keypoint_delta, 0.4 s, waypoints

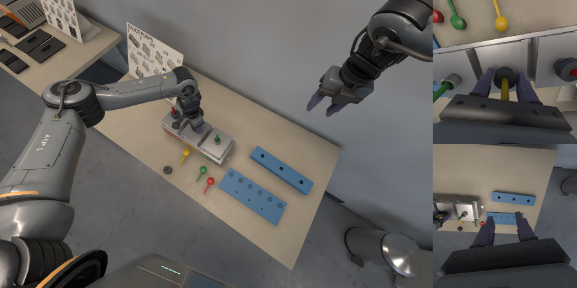R 303 409 273, 0 100 1, 94 0 -34, 46. L -99 705 365, 0 100 0, -60 0 80, 51. Base. Head 19 69. Camera 868, 0 93 36, 100 0 0

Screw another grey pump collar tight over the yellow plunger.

R500500500 L501500500504500486495500515 B500500500 E500499
